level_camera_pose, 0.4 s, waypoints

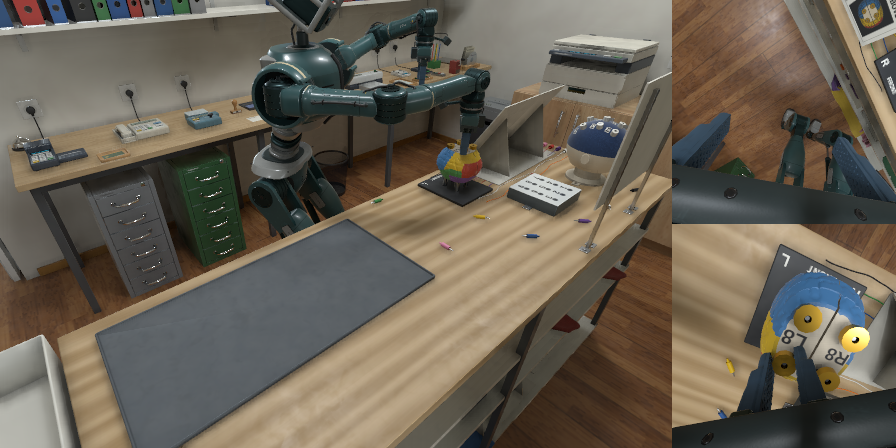R 394 480 1131, 0 100 0, 26 1 97, 22. L 318 358 1518, 0 100 0, -13 0 -99, 110. Base. Camera 642, -1 56 83, 100 2 0
R599620533500600500526501597022 L579590630500600500487500401110 B500500500

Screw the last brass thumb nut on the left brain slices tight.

R598620533500600500593500536000
